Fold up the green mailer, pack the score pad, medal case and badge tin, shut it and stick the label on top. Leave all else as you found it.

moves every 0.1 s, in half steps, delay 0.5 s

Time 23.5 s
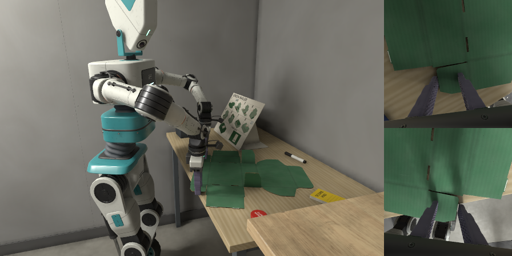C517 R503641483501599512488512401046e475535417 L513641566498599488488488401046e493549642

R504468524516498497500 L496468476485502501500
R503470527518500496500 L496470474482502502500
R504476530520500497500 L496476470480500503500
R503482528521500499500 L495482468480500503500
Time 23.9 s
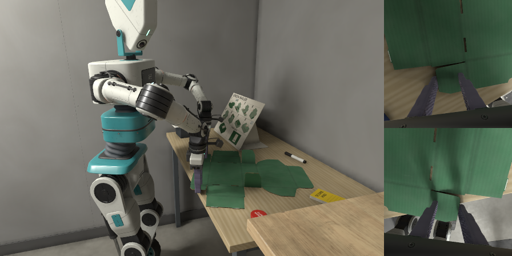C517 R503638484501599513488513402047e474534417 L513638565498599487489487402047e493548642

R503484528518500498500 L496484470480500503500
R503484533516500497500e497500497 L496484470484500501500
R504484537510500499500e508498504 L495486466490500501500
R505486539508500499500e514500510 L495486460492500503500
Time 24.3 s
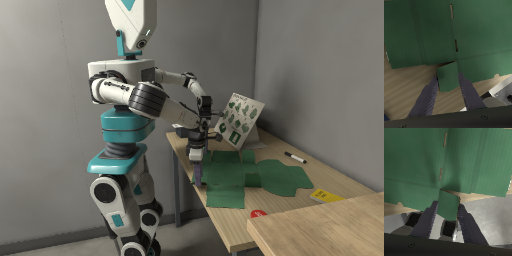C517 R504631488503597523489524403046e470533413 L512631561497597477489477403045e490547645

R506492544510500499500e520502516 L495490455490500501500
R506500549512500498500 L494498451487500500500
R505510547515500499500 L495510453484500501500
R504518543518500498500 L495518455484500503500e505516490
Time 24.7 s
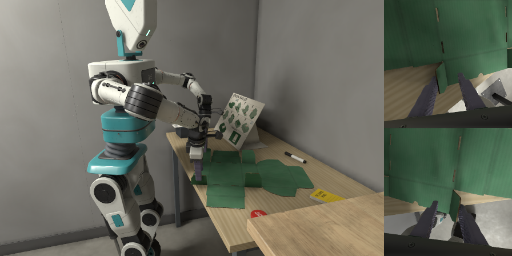C517 R505628495504594534489534407046e469533413 L511628554496594466489466407045e490548646

R504524537516500497500 L496526463486500503500
R504530530510500499500 L496530470490500501500
R503530522506500500500 L497530480494500500500
R502522512502500499500 L498522488
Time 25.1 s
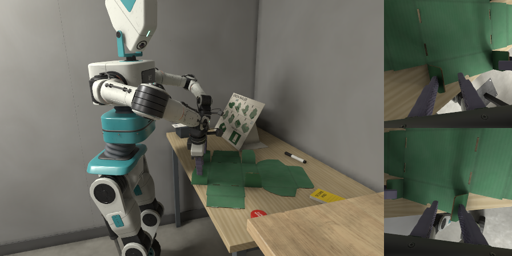C517 R506628505505591542489542410046e473535416 L510628544495590457489457410045e492551643

R499490498496500499500 L501492502504500499500
R498462482492500501500 L502462518508500499500
R497454465484500501500 L505452534516500499500
R495458455476500504500 L505456545522500497500
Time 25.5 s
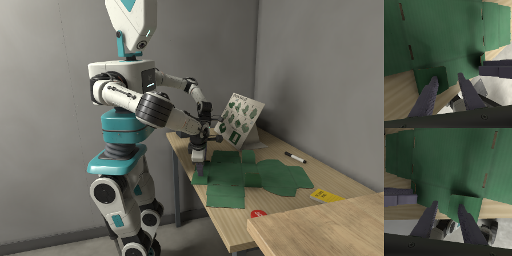C517 R507633512505587549489549414046e474540417 L510633538494587451490451414045e493554640

R495458453476500504500e501450502 L505458547525500498500e503480503
R494460458478500503500 L506462542523500499500e510462499
R497476473486500503500 L503476527515500499500
R497492492
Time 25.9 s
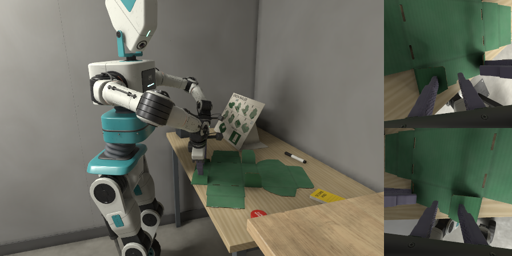C517 R507629510506589545489546412046e474539417 L510629539494589455489454412045e493553640

R500500500
hold
hold
hold
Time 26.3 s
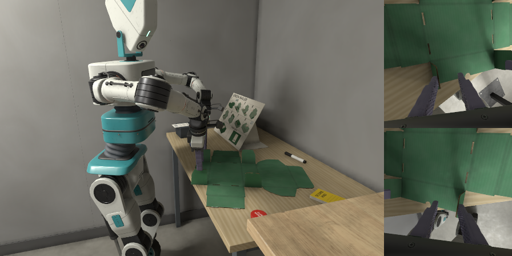C517 R505620500503596529488529405046e474528417 L511620549497595471489470405045e495544641

R500498500500498500540 L500498500500500500540
R499486498497492499540 L500492500502500499540
R501476496496482495540 L502484499504500499540
R501482496493468492540 L507484496504500499540
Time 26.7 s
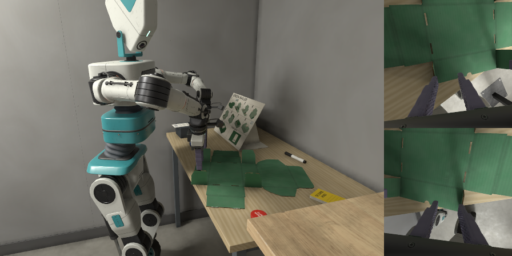C517 R505620500503596529488529405046e474528417 L511620549496596471489471405045e495544641

R502492493490454489540 L516490486504500501540
R501498491487442487533 L537500471509500501535
R503498491487434485500e514486516 L555506456513500500500
R503500491486434484500e515484518 L568510444516500499500
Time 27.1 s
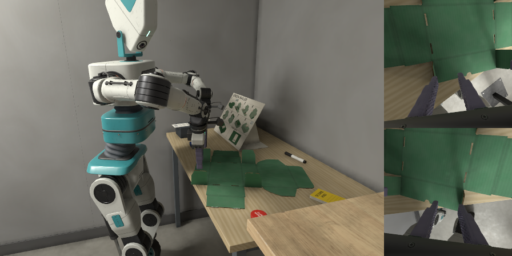C517 R505618500503596528493528404054e474527417 L511619549496596472489472405045e495543640

R503500491486436484500e511486515 L576514438518500498500
R501500491487436485500 L578518438517500501500
R503500491487436485500 L576518438516500499500
R504502492484434484500 L571520442516500499500
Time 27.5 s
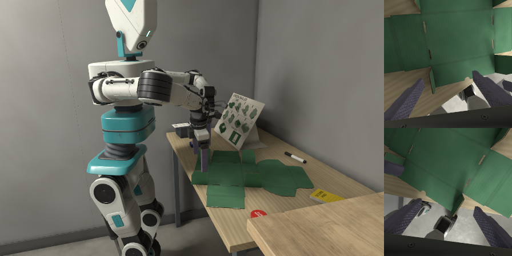C517 R506616498502598520538518409119e476524420 L518618543496598478489478403110e502542630

R504504492484432484500e508484512 L563522449514500497500
R504504492487434485500 L547530463509500497500
R504510494487440485500 L530540477506500498500
R501538497490462491500 L519562487
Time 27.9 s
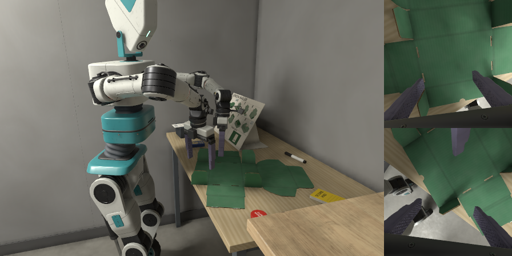C517 R506616496506599512578503437119e478522422 L535621529495600492489491401110e511543604

R501562497 L511574494
R501546497 L504552499
hold
hold
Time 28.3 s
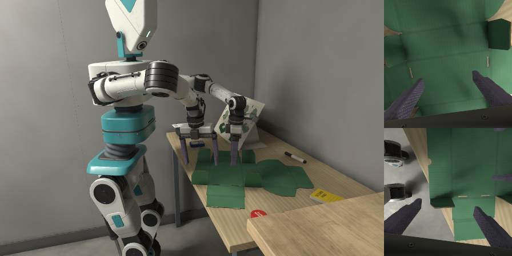C517 R507618494514599505598488483119e480520425 L545628521495600500489500401110e510546584

hold
R502506499 L504510499
R504512499 L504520499
R504514499 L499522498
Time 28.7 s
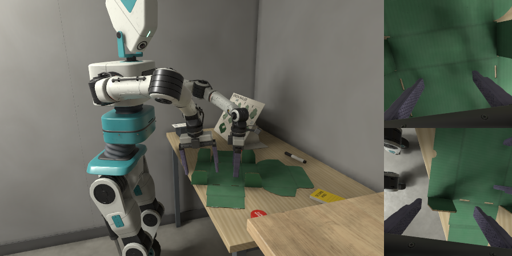C517 R507626494514599505598486489119e482525426 L547638520496600500489500401110e509551580

R504512499 L498520501
R508508499 L496522501
R514502497 L492530503500500500500
R518498498
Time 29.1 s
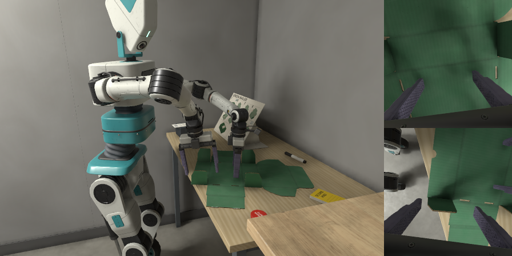C517 R508628494515599505598486488119e482526426 L547640520496600500489500401110e508553579

R522492497501500497500e497488499 L492530503
R522482497501500496500
R527474497500500494500
R535470497499500492500
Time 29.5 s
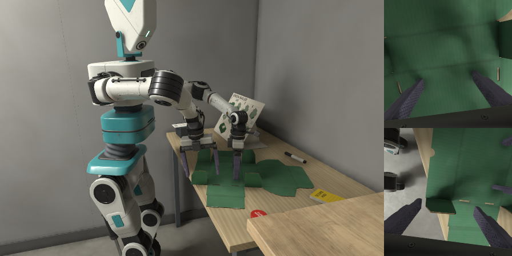C517 R509629494515599505598486488119e482527427 L547641520498600500489500401110e508553579

R542468494499500490500
R551472494498500488500
R554476492497500486500
R556484492497500486500
